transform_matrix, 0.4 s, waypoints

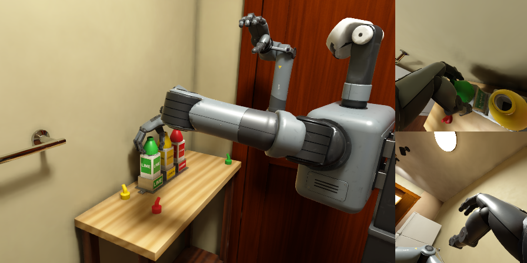R 369 18 572, -18 93 -32, 6 33 94, 68, tips 17 4 124, 27 89 125, 6 89 125, -16 89 121. L 654 206 163, 0 -1 -100, -47 -88 0, 60, tips 16 -8 124, 27 -84 125, 6 -84 125, -15 -77 121. Base. Camera -114 829 521, 63 -73 -28, -75 -66 4
right matrix: -0.981 0.063 -0.185 0.369 -0.154 0.333 0.930 0.018 0.120 0.941 -0.317 0.572; gripper: 0.068; thumb: 0.017 0.004 0.124; index: 0.027 0.089 0.125; middle: 0.006 0.089 0.125; ring: -0.016 0.089 0.121
left matrix: 0.881 -0.473 0.004 0.654 -0.473 -0.881 -0.006 0.206 0.007 0.004 -1.000 0.163; gripper: 0.060; thumb: 0.016 -0.008 0.124; index: 0.027 -0.084 0.125; middle: 0.006 -0.084 0.125; ring: -0.015 -0.077 0.121
base: 0.000 0.000 0.000

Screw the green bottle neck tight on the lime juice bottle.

right matrix: -0.981 0.064 -0.183 0.369 -0.152 0.333 0.931 0.018 0.120 0.941 -0.317 0.572; gripper: 0.069; index: 0.028 0.088 0.125; ring: -0.017 0.089 0.121
left matrix: 0.992 -0.127 -0.001 0.654 -0.127 -0.992 -0.004 0.206 0.000 0.004 -1.000 0.163; gripper: 0.058; thumb: 0.017 -0.009 0.124; middle: 0.006 -0.083 0.125; ring: -0.016 -0.084 0.121
